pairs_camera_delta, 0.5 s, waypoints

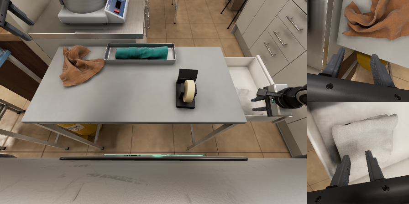R 441 12 550, 1 17 99, 0 -99 17, 30. L -430 -248 435, 7 17 98, 0 98 -17, 50. Base. Head 0 62. Camera 1250, 0 -47 -88

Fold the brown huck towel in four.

R: position x=-10 y=-81 z=-97 rotation rx=-8.0 ry=-0.3 rz=+0.2 grip=+10 | L: position x=+0 y=+0 z=+0 | head pan=+0.1 tilt=-0.1
